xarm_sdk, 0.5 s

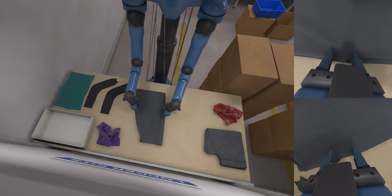R 469 -147 43, 0 26 -97, 100 1 0, 60. L 465 69 22, 1 -31 -95, -100 -2 -1, 60. Base. Camera 876 -1 1186, -41 -7 -91, -18 98 0
right.set_servo_cartesian([468.7, -147.0, 43.3, 179.9, -14.9, 90.8])
right.set_gripper_position(540)
left.set_servo_cartesian([465.5, 69.4, 21.6, -179.5, -18.1, -89.1])
left.set_gripper_position(540)
base.move(0.0, 0.0, 0.0)

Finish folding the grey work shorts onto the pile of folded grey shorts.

right.set_servo_cartesian([469.8, -140.4, 24.7, 179.9, -14.9, 91.3])
left.set_servo_cartesian([465.4, 69.6, 20.7, -179.7, -18.1, -89.0])
base.move(0.1, -0.1, 0.0)
